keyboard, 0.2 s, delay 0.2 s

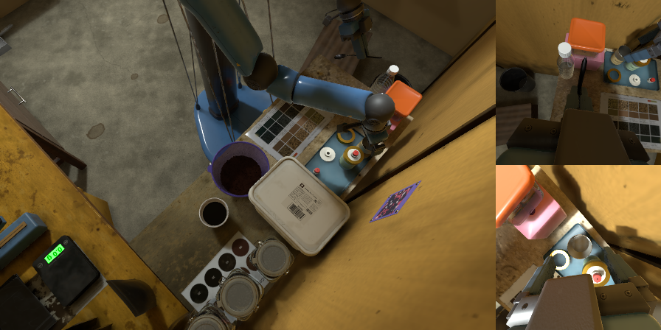R 393 832 382, 30 95 7, 24 0 -97, 94. L 376 753 653, 46 77 -45, -69 0 -72, 6. Base. Camera 952, 0 94 33, 100 0 0

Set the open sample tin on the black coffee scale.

R> d9 f28 w1 x22 L> x6
